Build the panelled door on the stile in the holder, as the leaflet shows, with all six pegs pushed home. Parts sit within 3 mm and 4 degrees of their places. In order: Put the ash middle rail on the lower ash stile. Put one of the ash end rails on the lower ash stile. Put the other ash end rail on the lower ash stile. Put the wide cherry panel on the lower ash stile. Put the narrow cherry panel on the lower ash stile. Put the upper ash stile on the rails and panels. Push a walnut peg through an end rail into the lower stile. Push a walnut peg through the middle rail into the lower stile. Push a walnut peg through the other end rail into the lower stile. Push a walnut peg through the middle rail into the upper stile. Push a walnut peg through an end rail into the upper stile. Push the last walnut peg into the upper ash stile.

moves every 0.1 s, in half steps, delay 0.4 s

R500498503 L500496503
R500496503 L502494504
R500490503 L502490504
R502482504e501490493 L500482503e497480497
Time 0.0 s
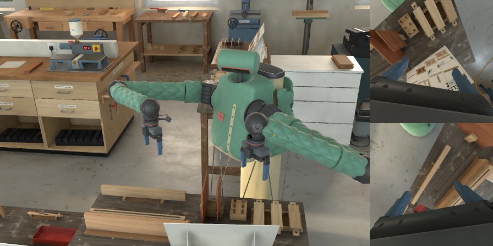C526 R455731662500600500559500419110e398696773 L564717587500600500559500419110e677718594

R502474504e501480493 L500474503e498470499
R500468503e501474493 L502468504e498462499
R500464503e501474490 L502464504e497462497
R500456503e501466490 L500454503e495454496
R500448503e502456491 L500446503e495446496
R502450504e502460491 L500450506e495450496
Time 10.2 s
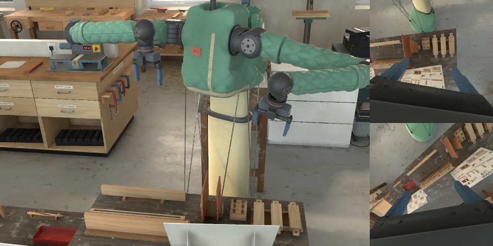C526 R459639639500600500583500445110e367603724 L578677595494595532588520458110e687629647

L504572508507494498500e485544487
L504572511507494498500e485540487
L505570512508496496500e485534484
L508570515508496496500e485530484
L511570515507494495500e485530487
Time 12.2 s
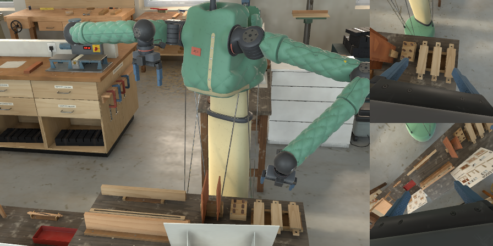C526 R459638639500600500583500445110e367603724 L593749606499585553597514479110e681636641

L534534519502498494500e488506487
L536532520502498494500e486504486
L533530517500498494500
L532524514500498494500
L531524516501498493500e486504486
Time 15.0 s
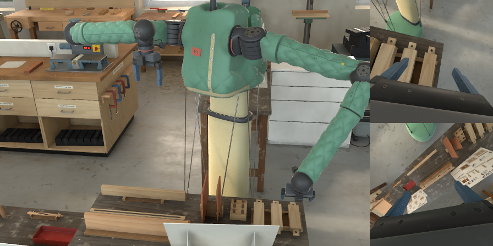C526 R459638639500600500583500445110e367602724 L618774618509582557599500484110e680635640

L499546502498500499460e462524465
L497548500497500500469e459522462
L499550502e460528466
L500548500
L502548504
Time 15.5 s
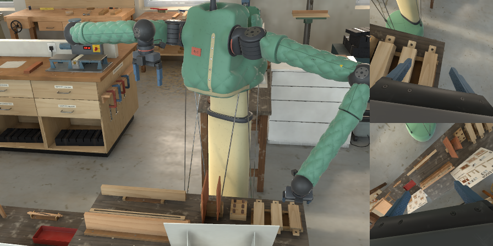C526 R459638639500600500583500445110e367602724 L618780618509582557599500485074e677637637

L499548502
L499544502
L499536502
L499520502
L500506503
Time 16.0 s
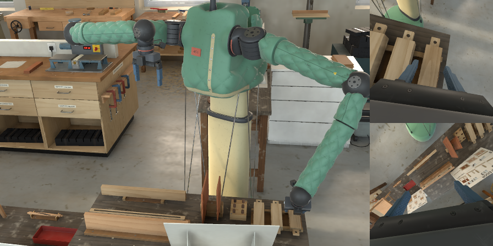C526 R459638639500600500583500445110e367602724 L618794618508582557599500485065e669643631

L500498503
hold
R496496507 L500496503500500500460
R476498519 L500496503500500500460
R452498535 L499492502500500500460
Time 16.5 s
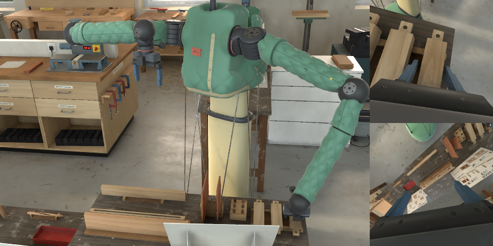C526 R459638639500600500583500445110e367602724 L618800618508582557599500485065e666647629

R426498553 L499470502497500500460
R410496565 L495446503497500500490
R405494572 L479426506492500501490
R406494570e462512588 L459420508485500503490
R405498569e464510595 L441418508478500505500
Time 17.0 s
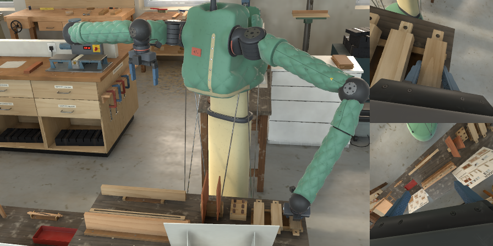C526 R450638645500600500583500445110e361604734 L618798617508582556599500485048e668646630

R409498567 L427424506472500505500
R406498564 L417428505472500505500
R406498564 L415430507472500505500
R405500566e482514595 L410430505474500506500e494488495
R405498569e487508596 L410430505475500505500
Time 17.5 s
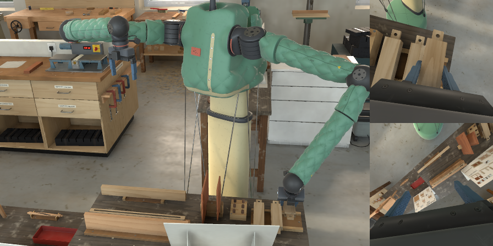C526 R425638662500600500583500445110e349607761 L606779619506590542599500485048e678636638

R408496569 L409432502476500503500
R410498565 L408436503476500503500
R429496553 L407438502478500505500
R448496540 L403440499479500506500
R472498521 L402442498480500504500e443502449
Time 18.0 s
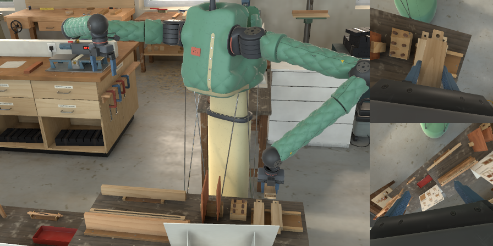C526 R400638678500600500583500445110e344611789 L583761619503598520599500485048e679633638

L399444498482500503500
L396446496485500503500
L399452495485500503500
R502496504 L396454496485500503500
L395458497485502503500e403504436
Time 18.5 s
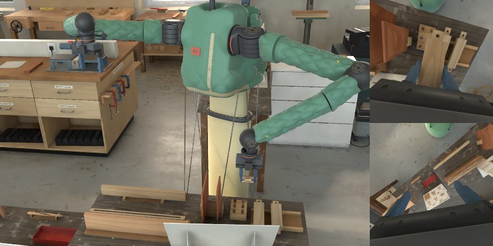C526 R388638686500600500583500445110e344612801 L558746618500600501599500485048e669633629

L392466495483500504500
L392474495480500504500
L389482495478500505500
L390488493475500505500e378518449
L387498491472500505500e366518451
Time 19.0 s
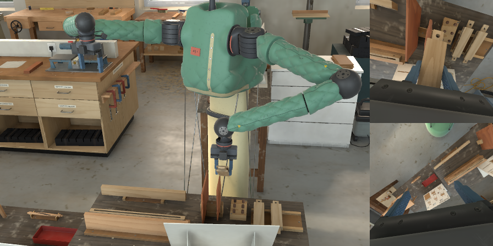C526 R388638686500600500583500445110e344613801 L530736615498599488599500485048e649635614

L388504489469500505500
L387512491468502504500
L391516492466502506500
L394520492465500507500e367538484
L396526490465500507500e363540491
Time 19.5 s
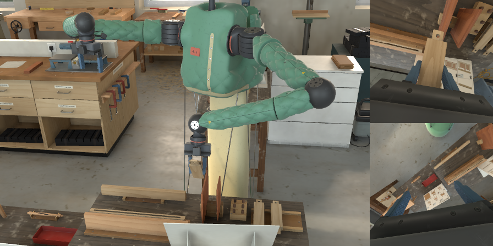C526 R388638686500600500583500445110e344612801 L501735612495594466599500485048e619640602

L397530489464500506500e364546500
L401534490464500506500e367548508
L409534493465502507500e376548516
L417534493466502506500e388546520
L430532493469500505500e401546524
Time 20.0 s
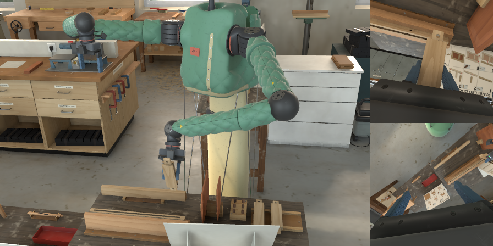C526 R388638686500600500583500445110e344612801 L472741609491579439599500485048e585650598

L447524494475500505500e421534522
L471514497
hold
hold
L506498500
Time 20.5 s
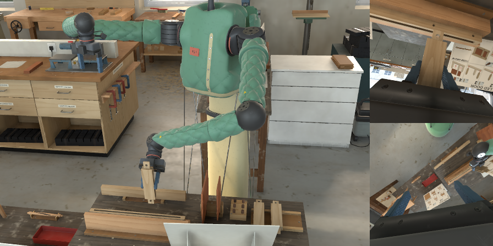C526 R388638686500600500583500445110e344612801 L451750607488558420599500485048e559660602

hold
hold
R502496501 L503498500
R504494501 L506500500
hold
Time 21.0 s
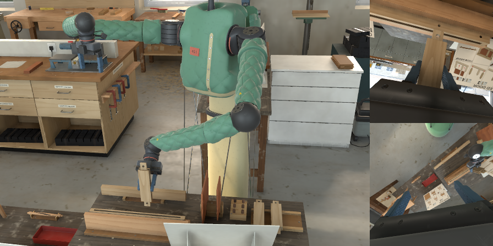C526 R388638686500600500583500445110e344612801 L450751606487557419599500485048e558661602

L506498500
hold
hold
L500498482
L497502463499500502500
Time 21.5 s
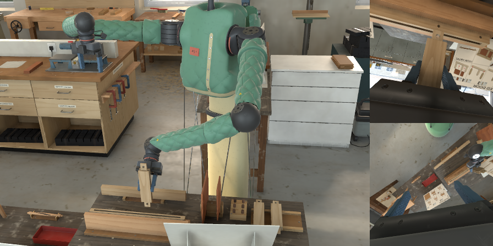C526 R388638686500600500583500444110e344612801 L450751606487557419599500485048e558661602

L497508458e494500500
L497512466
L498514480
L502518494
L503520503
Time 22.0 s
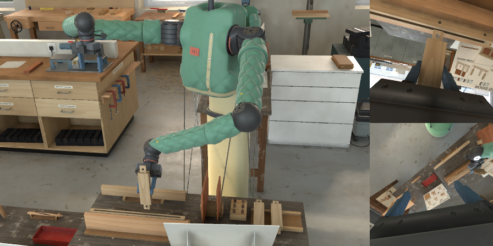C526 R388638686500600500583500445110e344612801 L450753600487557419599500485048e559660602

L503522503
L503530500e484520510
L503532500e481520510
L503526500e484518510
L503520500e488516508
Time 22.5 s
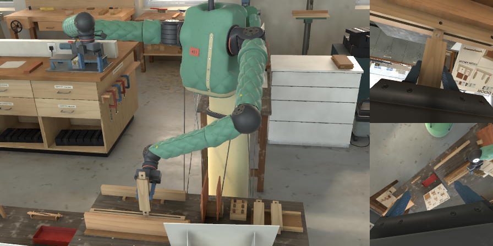C526 R388638687500600500583500445110e344612801 L449758598487557419599500485048e558663603

hold
hold
hold
hold
L503498500
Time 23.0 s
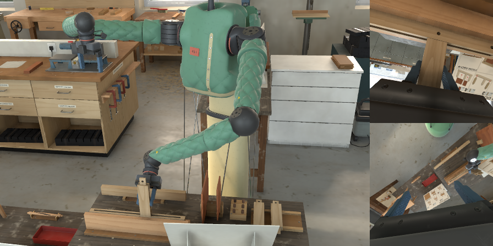C526 R388638686500600500583500445110e344612801 L449764598487557419599500485048e557666604

hold
hold
hold
L504496501
hold
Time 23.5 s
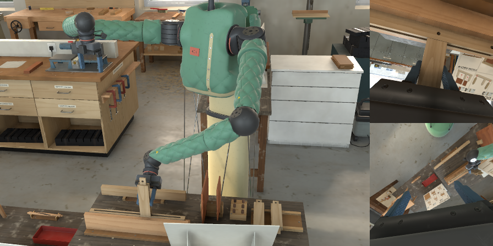C526 R388638686500600500583500445110e344612800 L449764597487557419599500485048e557666604

hold
L502496501
L502496501500500500520
hold
hold
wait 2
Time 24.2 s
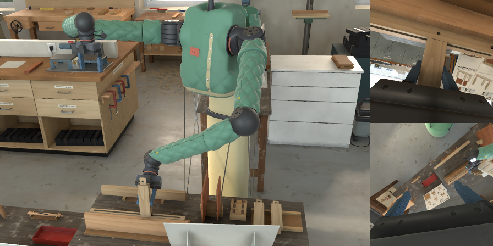C526 R388638686500600500583500445110e344612801 L449764597487557419599500485048e557666604

L505488512
L507472529
L521456544503500500500e502484494
L538446554507500498500e520478488
L566452549515500497500e550476485
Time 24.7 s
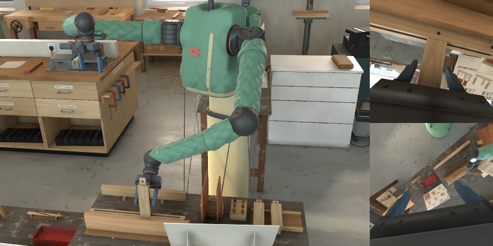C526 R388638686500600500583500445110e344612801 L449764598487557419599500485068e557666604

L591470538524500497500e580478484
L610478528528498495500e601474483
L617484523528498495500e608474487
L615484519528500495500e609470493
L618484516528500495500e618468498
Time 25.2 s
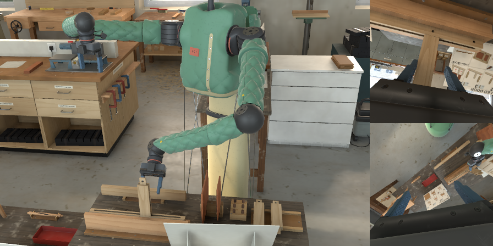C526 R388638686500600500583500445110e344612801 L458753609488563423599500484068e569660600

L616480512525500495500e618464503
L615482506522500495500e620466510
L615482501522500495500e625464517
L615484498522498495500e621460521
L617486495522498495500e620458529
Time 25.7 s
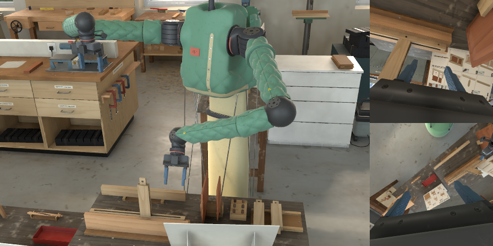C526 R388638686500600500583500445110e344612801 L487749615490580441599500484068e599651599

L616494493524500497500e622464538
L617506495527500496500e619470546
L613516496528500495500e606470545
L609528501531500495500
L607536504534500494500
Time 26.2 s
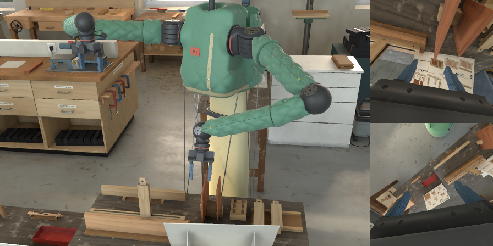C526 R388638686500600500583500445110e344612801 L516745615493590458599500485068e633641607

L605544506535500493500
L600548506535500493500
L600554506538500493500
L597554509538500493500
L596556511538500493500e512502510
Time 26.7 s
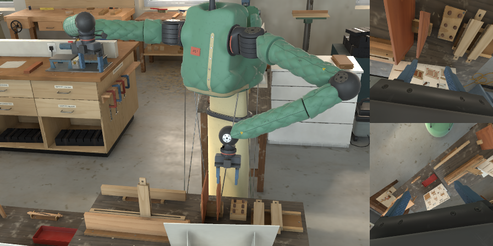C526 R389638686500600500583500445110e344612801 L545752615497599484599501484068e659636621

L593560511538500493500e502504501
L589560510538498493500
L589562513538500493500
L583560513535500493500
L573554512531500495500
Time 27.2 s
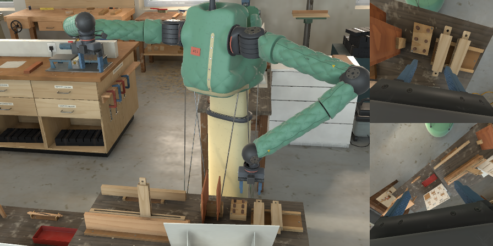C526 R389638686500600500583500445110e344612801 L571767617502598518599501484068e668635628

L562546511528500495500
L553540508524500494500
L537526505517500496500
L517510504
hold
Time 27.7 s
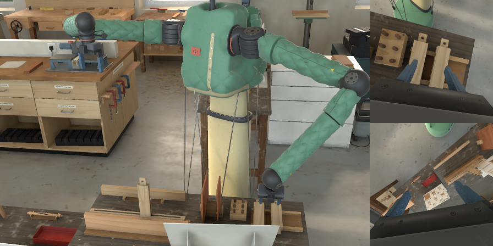C526 R389638686500600500583500445110e344612801 L592783620506588548599501485068e665641627

hold
hold
hold
hold
L499496504
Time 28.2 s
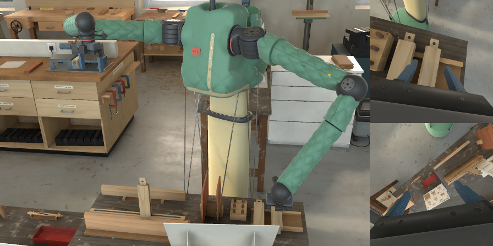C526 R389638686500600500583500445110e344612801 L598788621508582556599500485068e664643626

hold
hold
L499498502500500500496
L499512502
L499526502e479528490
L500536503
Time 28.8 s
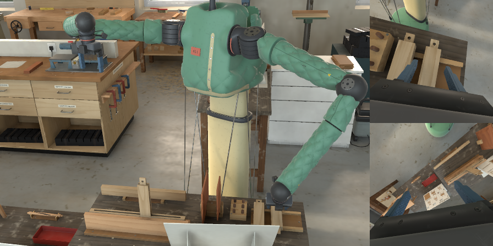C526 R389638686500600500583500445110e344612801 L598788621508582556599500485068e664643626

L500536503
L499534502500502500500
L499528502
L499514502
L500502503
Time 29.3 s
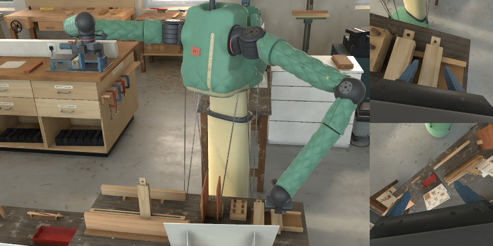C526 R389638686500600500583500445110e344612801 L598794621508582556599500485064e660648624

hold
hold
L499496502500500500460
L499498502500500500460
L499498502500500500460
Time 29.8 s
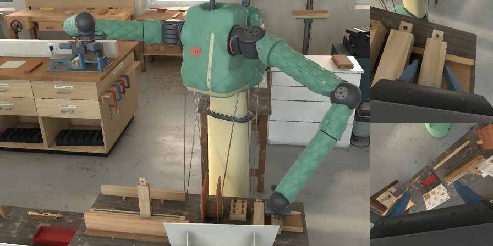C526 R389638686500600500583500445110e344612801 L598799621509582557599500484064e658651623

L500496503500500500460
L500492503500500500490
L500472503500500500490
L496448502497500500490
L484428500490500502500
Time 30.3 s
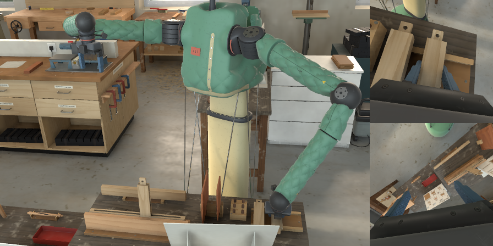C526 R389638686500600500583500445110e344612801 L598799621509582557599500484048e658651623

L470418495482500503500
L452414491473500504500
L439416488466500506500e524462512
L431416486464500506500
L427416488464498506500
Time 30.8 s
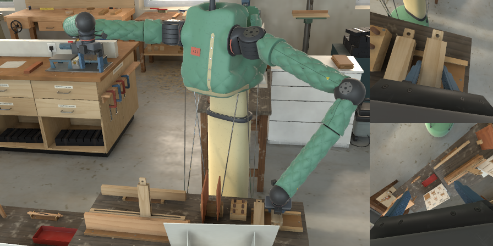C526 R389638686500600500583500445110e344612801 L596789620508585553599501484048e666643628

L424416491464498506500
L423416492462500507500
L421418494465502507500
L420422495468500507500
L415422498469500505500e466492469
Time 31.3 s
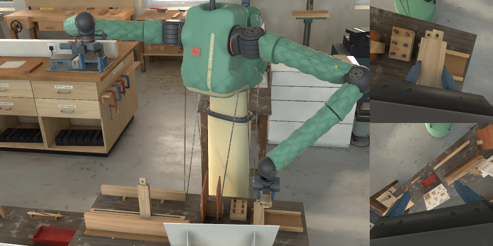C526 R388638686500600500583500444110e344612801 L580768616504597525599500485048e672635632

L412426499469500505500
L411428500472500505500
L408432503472500505500
L405434506475500505500
L404440508476500503500
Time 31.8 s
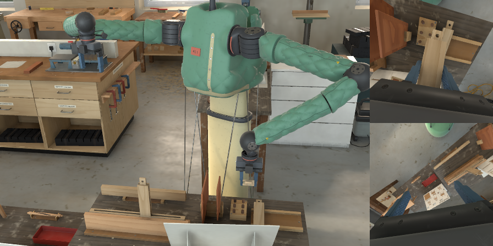C526 R389637686500600500583500445110e344612801 L559748614499600495599500485048e669633629

L399448508476500503500e400508436
L397460504473500504500e387512435
L395476497469500505500e382518439
L390492493465500507500e369526441
L395514487465500507500
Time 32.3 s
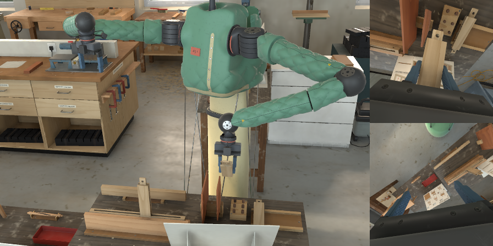C526 R389638686500600500583500445110e344612801 L534732614496596472599500485048e651635616

L402532480462500507500
L414548474462502507500
L424560472462502507500e385560484
L434568470464500506500e393560490
L442568472466500506500e402562498
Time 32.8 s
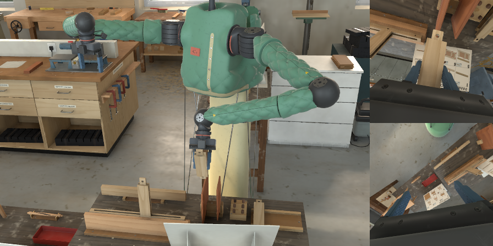C526 R388638686500600500583500445110e344612801 L507730611492584446599500485048e621642603

L460560476473500504500e426554503
L473548482480500504500e446540504
L488526490
L501508496496500499500
hold
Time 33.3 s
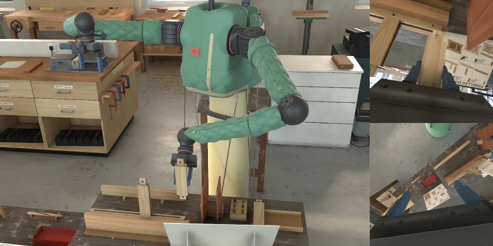C526 R388638686500600500583500445110e344612801 L488746604488563423599500485048e596657600

hold
hold
hold
L504498498
L507500498
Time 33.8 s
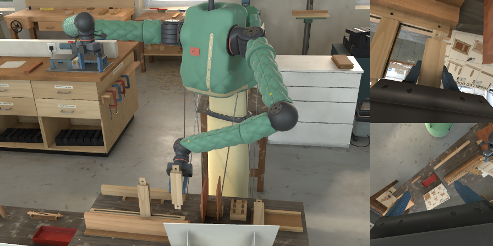C526 R388638686500600500583500445110e344612801 L485751601488557419599500485048e593660601

hold
L504498501
hold
hold
L500498482
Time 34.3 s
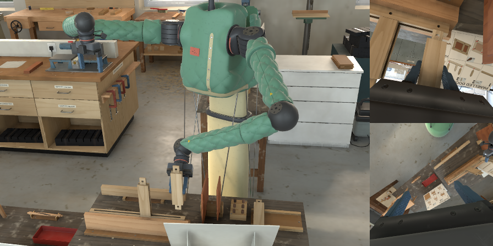C526 R388638686500600500583500444110e344612801 L485752601488557419599500485048e593660601

L495500462499502502500
L495506459e497494497
L499510467e491498498
L500514482e487504500
L502518494
L503522503
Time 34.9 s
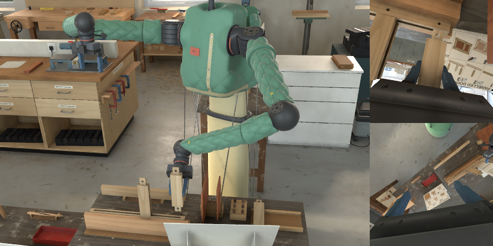C526 R388638686500600500583500445110e344612801 L484752596487557419599500485048e594659601

L503524503
L503528500
L503530500e483518504
L504528501e483516504
L502518501e485512503
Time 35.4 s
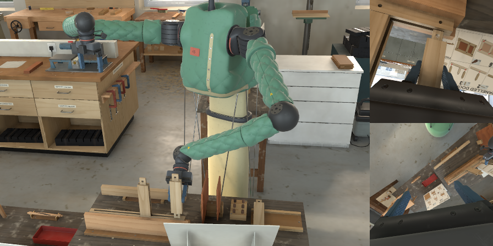C526 R388638686500600500583500445110e344612801 L484757593487557419599500484048e593661601

L502508501
hold
hold
hold
L503498500500500500500
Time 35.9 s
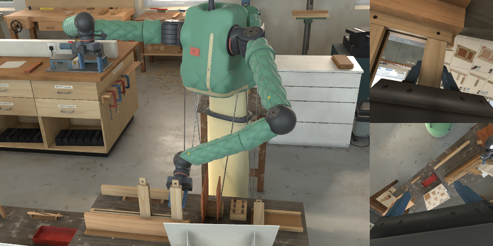C526 R388638686500600500583500445110e344612801 L484764592487557419599500485048e591664602

hold
hold
hold
L504496501
hold
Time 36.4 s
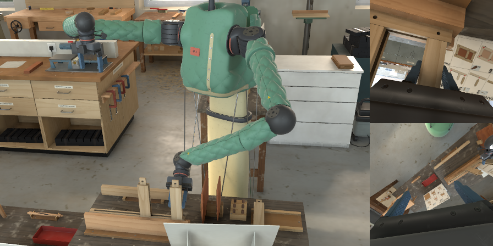C526 R388638686500600500583500445110e344612801 L484764592487557419599500485048e591664602

hold
hold
L502496501500500500520
hold
hold
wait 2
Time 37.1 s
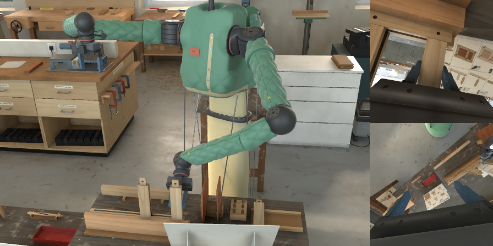C526 R388638686500600500583500445110e344612801 L484764592487557419599500485048e592664602

L505488512
L507472529
L515454541500504497500e504484495
L522444545499510492500e508468491
L530448533497518482500
L533464517497524476500
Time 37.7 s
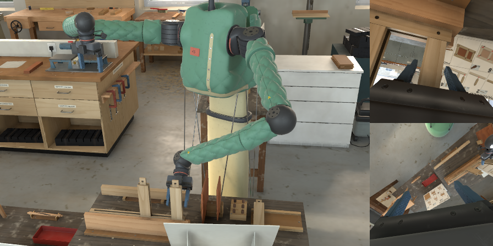C526 R388638686500600500583500445110e344612801 L484761595487557419599500484068e592664602

L534476503496526473500
L534480500496526473500
L533480502495528472500
L534480503495528472500e534476500
L534480503495528472500e540480502
